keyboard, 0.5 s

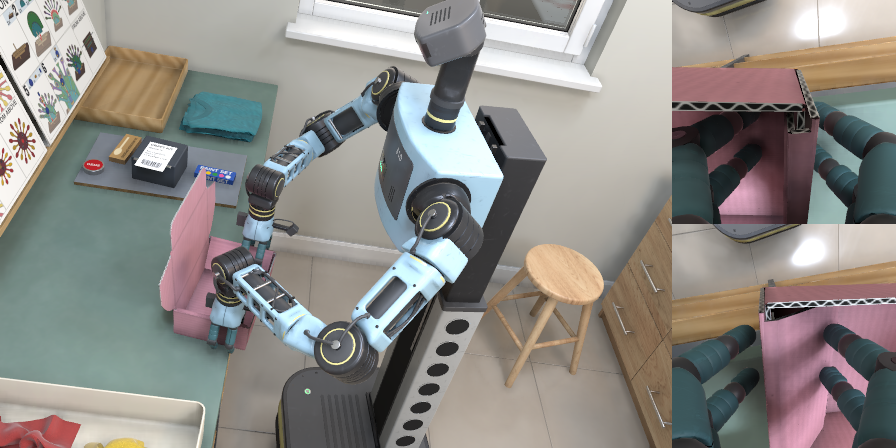R -1 1113 1145, -2 99 -10, -17 -10 -98, 47, tips 19 -27 131, 19 36 133, -19 36 133, -19 -28 132. L -39 1143 923, 0 100 2, -17 1 -99, 32, tips 18 24 131, 19 -24 131, -19 -25 131, -19 24 131. Base. Camera 1960, 11 64 76, 98 -18 0

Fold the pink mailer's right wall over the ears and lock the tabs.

R> d3 f14 w3 k4 j1 x28 thumb 0 8 -1 index 0 -13 -2 middle 0 -13 -2 ring 0 10 -2 L> z6 middle 0 1 0
